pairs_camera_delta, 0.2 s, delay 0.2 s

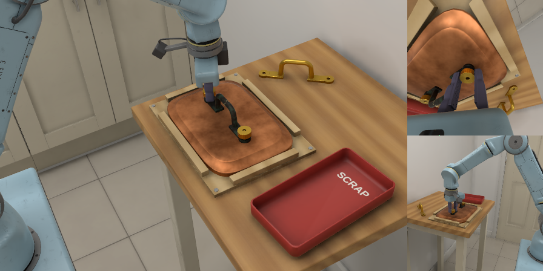R 11 -100 1094, 9 74 67, -3 -67 74, 25. Camera 709, -8 -74 -67

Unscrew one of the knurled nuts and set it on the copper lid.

position x=-11 y=+4 z=-2 rotation rx=-4.6 ry=-39.5 rz=-35.1 grip=-10
